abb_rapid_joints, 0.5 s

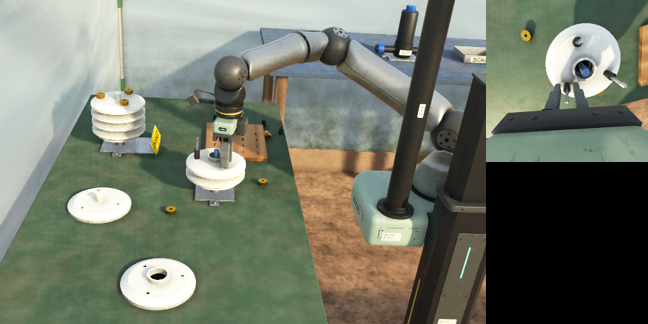R joints -50 67 86 88 -67 87 60, 0 566 117, 0 0 -100, 97 -24 0, 24. Torso joints 495. Base. Camera -1235 608 774, 88 -6 -47, -3 -100 6
MoveAbsJ [-50.0,66.8,86.0,87.7,-66.6,87.4,60.1], vmax, fine, tool0;
g_MoveTo 23.8;
Set_torso [495.0];
Set_base [0.0,0.0,0.0];

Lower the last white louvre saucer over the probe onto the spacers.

MoveAbsJ [-50.2,65.0,86.9,86.2,-64.8,88.8,59.2], vmax, fine, tool0;
g_MoveTo 26.3;
Set_base [-0.1,0.0,0.0];
